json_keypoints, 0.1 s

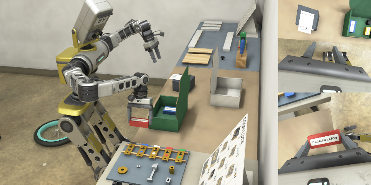R 400 -266 118, 0 -26 -97, -100 3 0, 94. L 367 251 239, 34 -6 -94, -17 -98 0, 55. Base. Camera 833 -1592 989, -27 85 -46, 96 28 -6
{"right": {"points": [400.4, -235.1, 234.0, 456.7, -268.1, 118.4, 342.8, -264.7, 118.0]}, "left": {"points": [326.7, 257.9, 352.3, 360.4, 214.0, 239.4, 373.6, 288.2, 239.6]}, "base": [0.0, 0.0, 0.000]}

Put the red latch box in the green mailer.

{"right": {"points": [405.6, -222.4, 233.6, 460.4, -255.5, 117.9, 349.4, -252.2, 117.7]}, "left": {"points": [326.7, 257.9, 351.3, 360.3, 214.0, 238.3, 373.5, 288.2, 238.5]}}
